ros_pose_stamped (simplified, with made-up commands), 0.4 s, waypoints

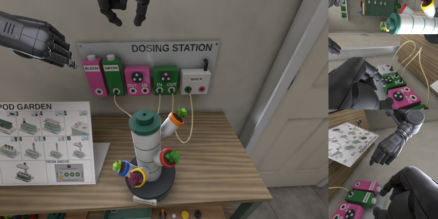R 480 76 506, 64 5 -77, -7 100 1, 13, tips 15 27 124, 15 66 125, 6 44 74, -10 40 66, -22 39 60. L 505 258 404, 68 -18 -71, 26 96 1, 13, tips 15 -27 124, 15 -67 126, 7 -43 74, -10 -40 66, -21 -39 59. Base. Head 0 33. Camera 123 -1 549, 79 0 -61, 0 -100 0
right_pose: {position: {x: 0.4802, y: 0.0756, z: 0.5058}, orientation: {x: -0.032, y: 0.940, z: 0.017, w: 0.338}}
right_gripper: {position: 0.0129}
right_thumb: {thumb_x: 0.0151, thumb_y: 0.0271, thumb_z: 0.1241}
right_index: {index_x: 0.0153, index_y: 0.0661, index_z: 0.1251}
right_middle: {middle_x: 0.0063, middle_y: 0.0439, middle_z: 0.0741}
right_ring: {ring_x: -0.0101, ring_y: 0.0399, ring_z: 0.0661}
right_little: {little_x: -0.0217, little_y: 0.0391, little_z: 0.0597}
left_pose: {position: {x: 0.5048, y: 0.2578, z: 0.4037}, orientation: {x: 0.125, y: 0.917, z: -0.048, w: 0.376}}
left_gripper: {position: 0.0130}
left_thumb: {thumb_x: 0.0154, thumb_y: -0.0268, thumb_z: 0.1242}
left_index: {index_x: 0.0154, index_y: -0.0667, index_z: 0.1258}
left_middle: {middle_x: 0.0067, middle_y: -0.0430, middle_z: 0.0742}
left_ring: {ring_x: -0.0100, ring_y: -0.0401, ring_z: 0.0664}
left_little: {little_x: -0.0212, little_y: -0.0392, little_z: 0.0593}
base: {forward: 0.0000, left: 0.0000, turn_left: 0.000}
head: {pan: -0.001, tilt: 0.577}

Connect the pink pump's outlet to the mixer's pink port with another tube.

right_pose: {position: {x: 0.4797, y: 0.0763, z: 0.5059}, orientation: {x: -0.030, y: 0.940, z: 0.020, w: 0.339}}
right_gripper: {position: 0.0143}
right_thumb: {thumb_x: 0.0149, thumb_y: 0.0267, thumb_z: 0.1241}
right_index: {index_x: 0.0147, index_y: 0.0664, index_z: 0.1252}
right_middle: {middle_x: 0.0063, middle_y: 0.0438, middle_z: 0.0737}
right_ring: {ring_x: -0.0101, ring_y: 0.0408, ring_z: 0.0661}
right_little: {little_x: -0.0215, little_y: 0.0391, little_z: 0.0598}
left_pose: {position: {x: 0.5044, y: 0.2585, z: 0.4036}, orientation: {x: 0.124, y: 0.917, z: -0.049, w: 0.376}}
left_gripper: {position: 0.0133}
left_thumb: {thumb_x: 0.0153, thumb_y: -0.0264, thumb_z: 0.1244}
left_index: {index_x: 0.0154, index_y: -0.0664, index_z: 0.1258}
left_middle: {middle_x: 0.0066, middle_y: -0.0430, middle_z: 0.0743}
left_ring: {ring_x: -0.0102, ring_y: -0.0402, ring_z: 0.0657}
left_little: {little_x: -0.0209, little_y: -0.0391, little_z: 0.0593}
base: {forward: -0.0018, left: 0.0494, turn_left: 0.005}
head: {pan: 0.001, tilt: 0.574}
